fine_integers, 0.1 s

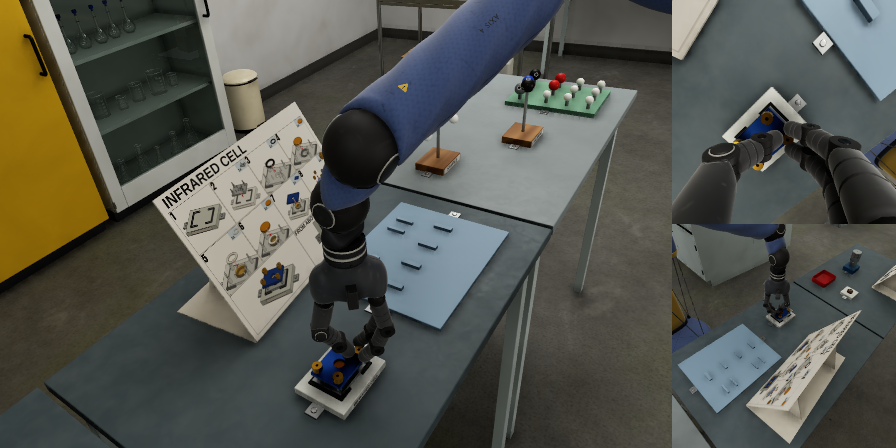R 804 235 54, 0 1 -100, -80 -60 -1, 0, tips 0 -13 177, 15 9 178, -15 12 179. Camera 491 718 684, 46 -69 -57, -86 -49 -10
80389,23455,5425,-28043,13980,47,29,0,-1252,17674,1517,871,17779,-1517,1184,17860

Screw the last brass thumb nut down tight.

80488,23209,5409,-24158,20018,-17,0,0,-735,17482,1517,684,17699,-1517,617,17651
